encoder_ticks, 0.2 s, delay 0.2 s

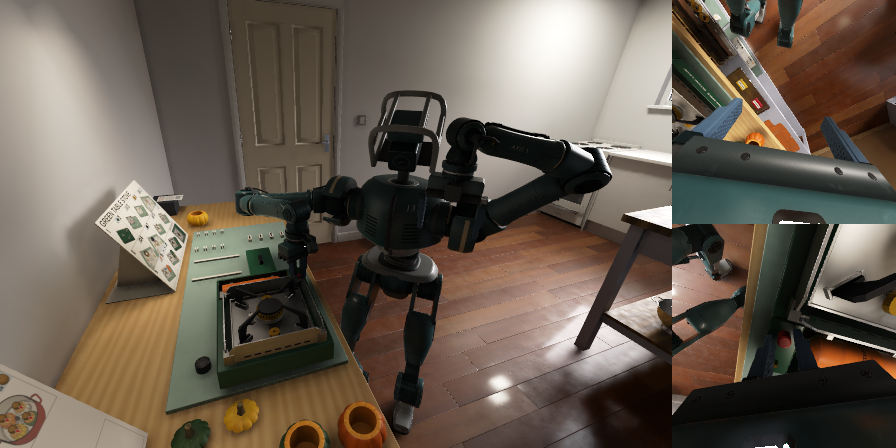R joints 88 61 -75 131 -83 100 -4, 335 -219 90, 1 0 -100, 96 -27 1, 27. L joints 155 42 -110 107 142 -102 62, 309 171 327, 0 0 -100, 0 100 0, 110. Torso joints 315. Base. Camera 991 194 618, -83 -37 -42, -42 91 2
3048,2744,1198,3542,1109,3189,2008,27,3808,2522,794,3263,3659,890,2752,110,315,0,0,2048

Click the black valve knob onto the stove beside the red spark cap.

3063,2740,1211,3535,1132,3205,2010,27,3808,2522,794,3263,3659,890,2752,110,315,0,0,2048
